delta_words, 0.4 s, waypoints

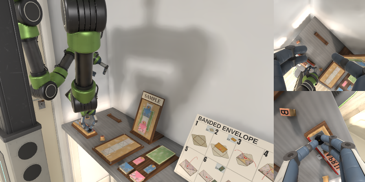R -291 674 1134, -1 100 0, -97 -1 -24, 5, tips 0 -11 145, 12 12 147, -12 11 147. L -242 392 1318, 20 94 28, 97 -14 -22, 51, tips 0 34 131, 12 -33 133, -12 -33 133. Base. Camera 727, 0 36 93, 100 0 0

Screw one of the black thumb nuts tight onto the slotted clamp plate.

R left 1 down 3 tipnear 1 cw 53 close 5t500526485i500478489m500479490 L right 0 close 1t500500500i500500500m500500500 B500500500
